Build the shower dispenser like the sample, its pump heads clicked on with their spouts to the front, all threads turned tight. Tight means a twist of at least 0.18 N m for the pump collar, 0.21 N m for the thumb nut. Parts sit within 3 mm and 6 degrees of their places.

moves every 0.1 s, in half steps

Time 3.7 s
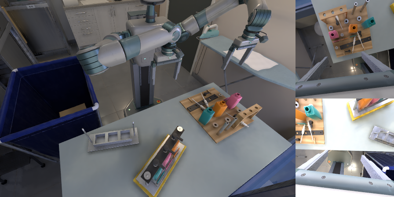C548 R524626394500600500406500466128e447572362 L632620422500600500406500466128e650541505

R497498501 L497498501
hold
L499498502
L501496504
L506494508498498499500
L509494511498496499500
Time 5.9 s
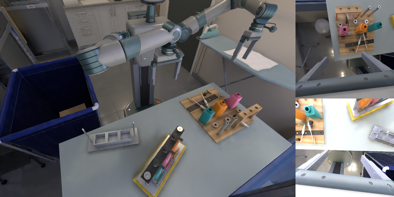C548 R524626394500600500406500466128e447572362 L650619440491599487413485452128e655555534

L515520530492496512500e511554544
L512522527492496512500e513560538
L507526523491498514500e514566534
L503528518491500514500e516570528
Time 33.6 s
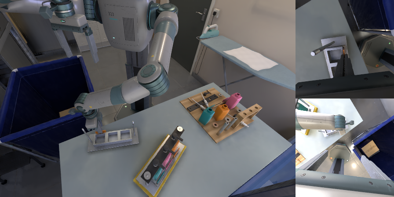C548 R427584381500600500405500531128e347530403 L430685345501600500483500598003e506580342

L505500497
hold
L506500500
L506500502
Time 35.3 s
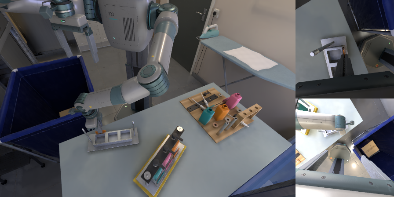C548 R427584381500600500405500531128e347530403 L430685345501600500483500598003e506581342

hold
L501500496
L503502497
L505502497
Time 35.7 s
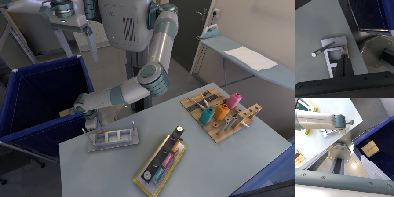C548 R427584381500600500405500531128e347530403 L430685344501600501483499599003e506581342

hold
L506502500
L508502501
L508502502
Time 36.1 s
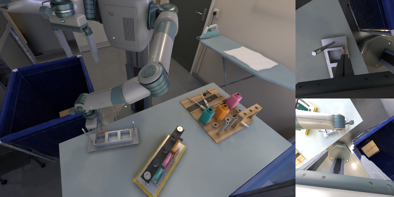C548 R427584381500600500405500531128e347530403 L430685344501600500483500599003e507581342

L505504504
L501506504
hold
hold
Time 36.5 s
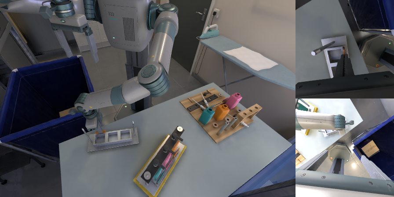C548 R427584381500600500405500531128e347530403 L430685344501600500483500599003e506581342

hold
L501502503
L501498503
hold
hold
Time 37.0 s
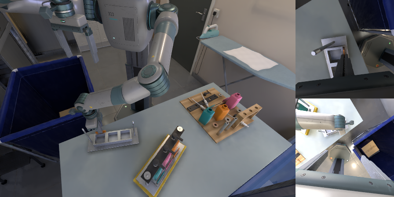C548 R427584381500600500405500531128e347530403 L430685344501600500483500599003e506581342

hold
hold
L501500503
hold
L501502503
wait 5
L502504501
L499502502
hold
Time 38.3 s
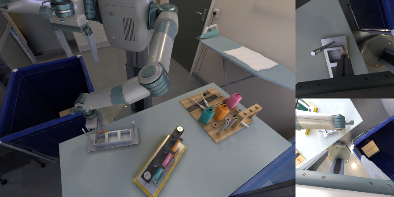C548 R427584381500600500405500531128e347530403 L430685345501600500483500599003e506581342

L501502504
L503502505
hold
L503502503
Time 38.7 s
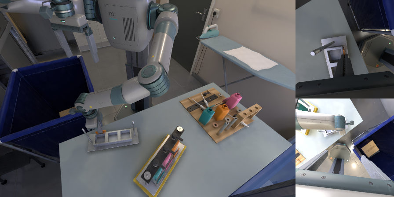C548 R427584381500600500405500531128e347530403 L430685345501600500483500599003e506581342

L504502501
L506502502
L504502499
L503502499
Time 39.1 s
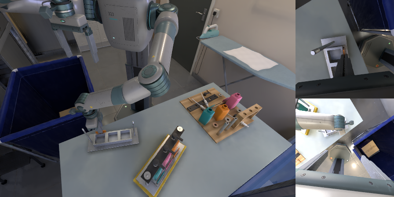C548 R427584381500600500405500531128e347530403 L430685345501600500483500599003e507581342

L503502497
L501502496
L499502497
L497502501
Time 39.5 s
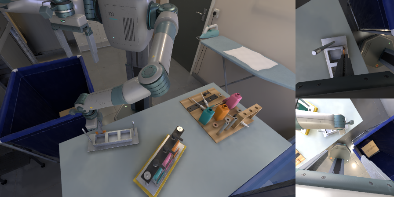C548 R427584381500600500405500531128e347530403 L430685344501600501483499599003e507581342

hold
L497502503
L497502503
L496502505
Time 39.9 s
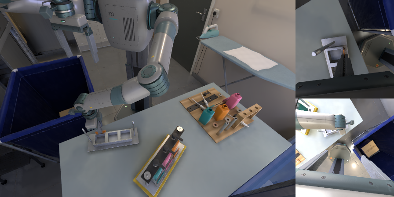C548 R427584381500600500405500531128e347530403 L430685344501600500483500599003e506581343

L498502508
L499502508
L503502509
hold
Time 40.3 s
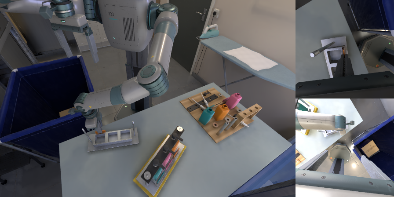C548 R427584381500600500405500531128e347530403 L429685345501600500483500599003e506581343

L506502506
L509502505
L510502503
L510502501
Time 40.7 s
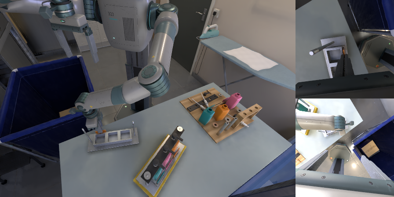C548 R427584381500600500405500531128e347530403 L430685345500600500483500598003e507581342

hold
L506504500
L507502498
L506502496
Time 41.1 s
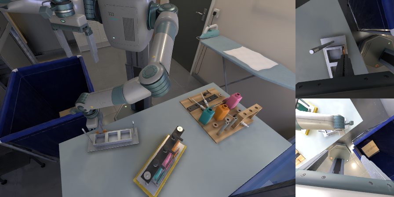C548 R427584381500600500405500531128e347530403 L431685345501600501483500598003e507581342

L504502493
hold
L502504494
L499502496
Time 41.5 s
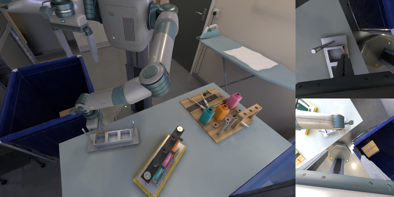C548 R427584381500600500405500531128e347530403 L431685344501600501483499599003e507581342

L497502495
L495502496
L495502496
L495502496
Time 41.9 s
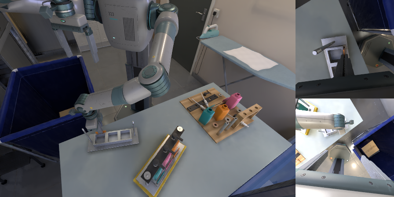C548 R427584381500600500405500531128e347530403 L430685344501600501483499599003e507581342

hold
L496502499
hold
L497502501
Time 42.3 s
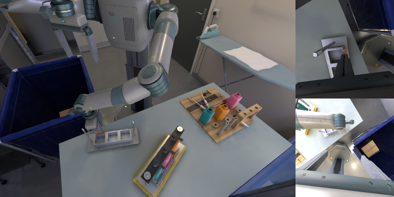C548 R427584381500600500405500531128e347530403 L430685344501600501483499599003e506581343

L497502501
L499502502
L502500501
L504500501
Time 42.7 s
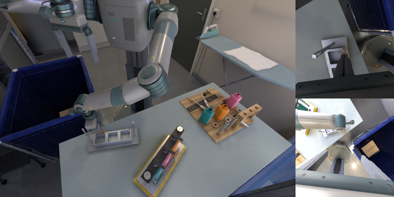C548 R427584381500600500405500531128e347530403 L429685344501600501483499599003e506582343

L504502501
L503504503500500500500
L501504503502500501500
L501504503
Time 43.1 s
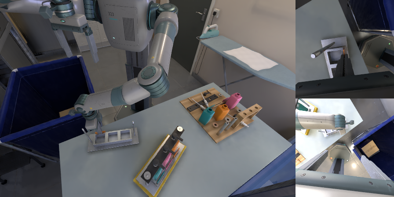C548 R427584381500600500405500531128e347530403 L429686344501600501483499599003e506582343

L501504503
L501504503501500503500
L501504503
L501504503
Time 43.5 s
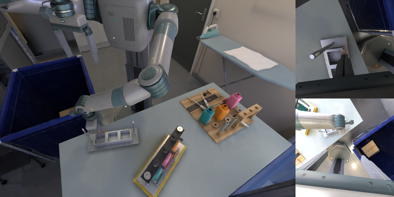C548 R427584381500600500405500531128e347530403 L429687344500600502483498598003e507583343

hold
L501504503
L501504503502500501500
L501506503
